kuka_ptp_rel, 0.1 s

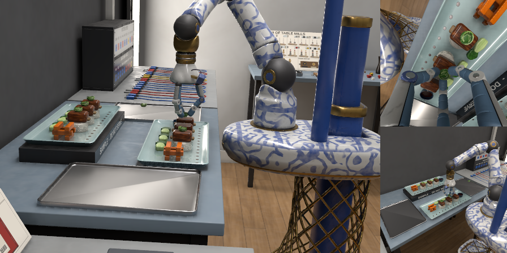R joints -140 -35 -91 123 -39 63 66, 354 177 101, -2 0 -100, 100 5 -2, 19, tips 0 -17 145, 17 9 146, -15 7 146. Torso joints 499. Base. Camera 281 1666 450, 4 -97 -26, -100 -5 5

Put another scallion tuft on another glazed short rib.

PTP_REL {A1 -0.55, A2 -0.18, A3 -0.88, A4 0.43, A5 -0.52, A6 -0.77, A7 0.31}
GRIP(4.3)
